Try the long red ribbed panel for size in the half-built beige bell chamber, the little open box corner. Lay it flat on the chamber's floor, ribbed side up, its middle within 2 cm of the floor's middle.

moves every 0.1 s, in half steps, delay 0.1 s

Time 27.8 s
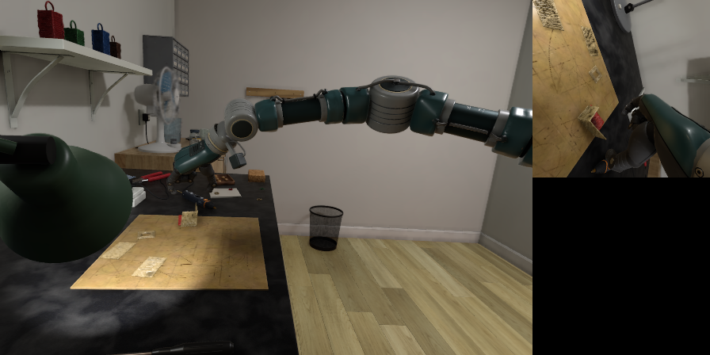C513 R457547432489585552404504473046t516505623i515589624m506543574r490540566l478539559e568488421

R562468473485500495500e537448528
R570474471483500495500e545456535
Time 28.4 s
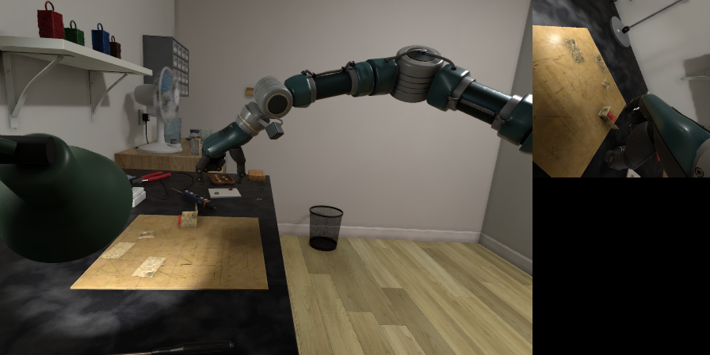C513 R477540424494593536404504473047t515504623i515589624m506543574r490540566l478539559e582473430

R515498493495500497500
hold
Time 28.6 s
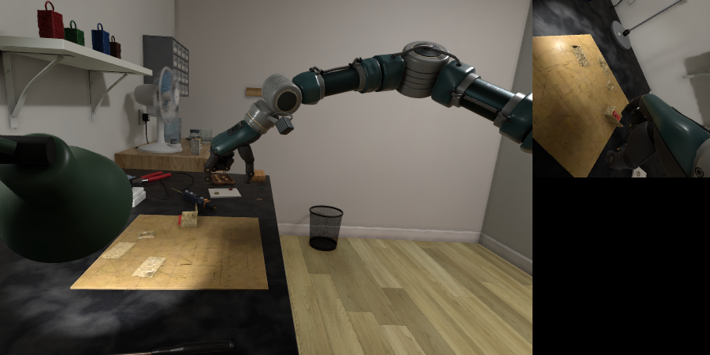C513 R480540422495594533404504473047t515504623i515589624m506543574r490540566l478539559e584473431

R502498500
hold
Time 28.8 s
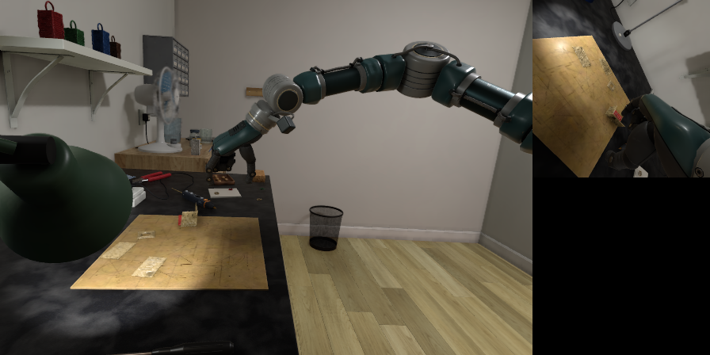C513 R480540423495594533404505473047t515504623i515589624m506543574r490540566l478539559e584473431

hold
hold
R500498500
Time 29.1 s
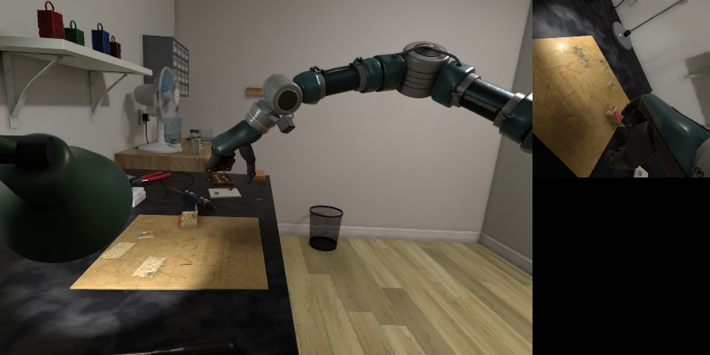C513 R480540422495594533404505473047t515504623i515589624m506543574r490540566l478539559e583473431

R498500500
hold
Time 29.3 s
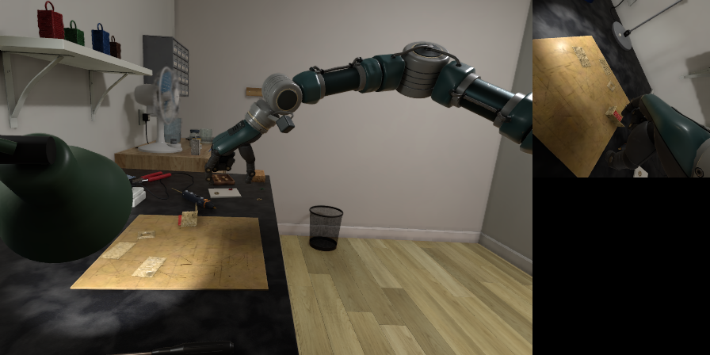C513 R479540422495594533404505473047t515504623i515589624m506543574r490540566l478539559e583473431

hold
hold
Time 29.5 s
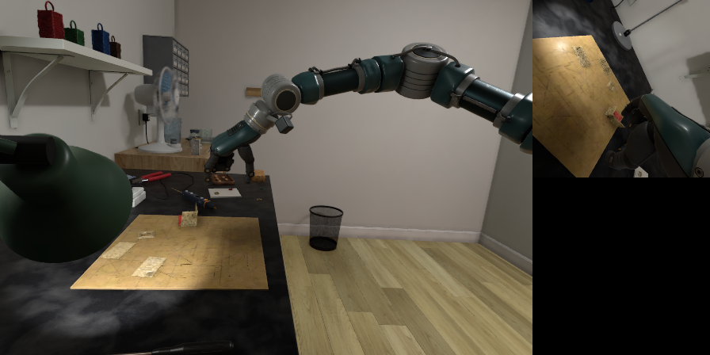C513 R479540423495594533404505473047t515504623i515589624m506543574r490540566l478539559e583474431

hold
hold
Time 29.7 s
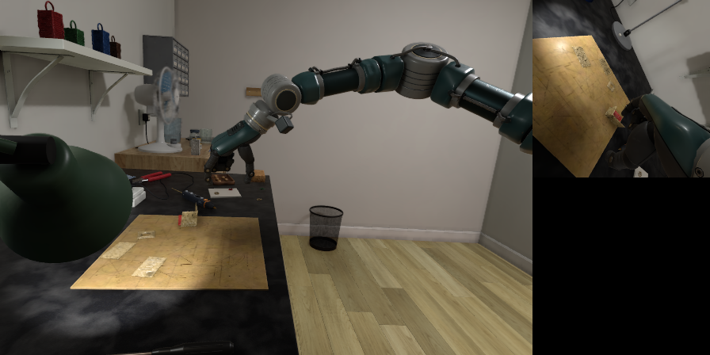C513 R479540422495594533404505473047t515504623i515589624m506543574r490540566l478539559e583473431

hold
hold
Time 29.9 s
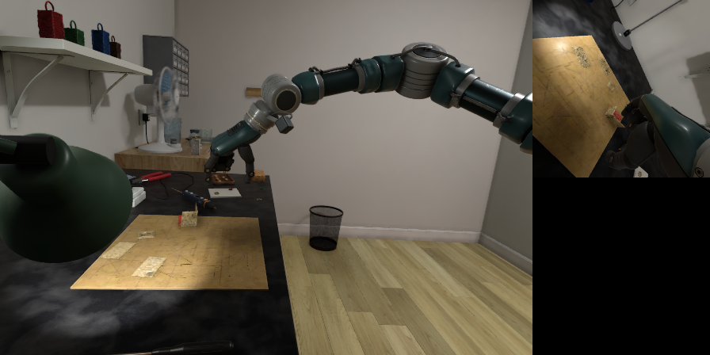C513 R479540422495594533404505473047t515504623i515589624m506543574r490540566l478539559e583473431

hold
hold
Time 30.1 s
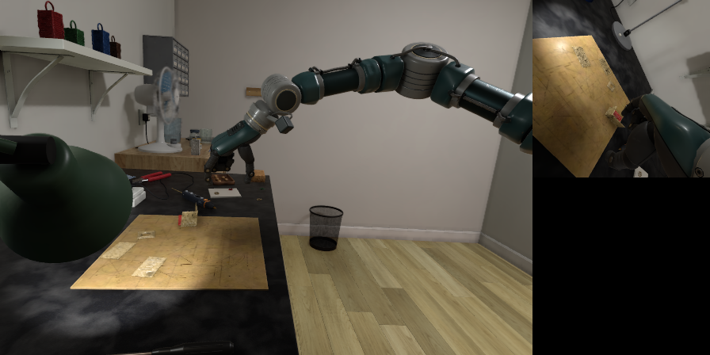C513 R479540422495594533404505473047t515504623i515589624m506543574r490540566l478539559e583473431

done
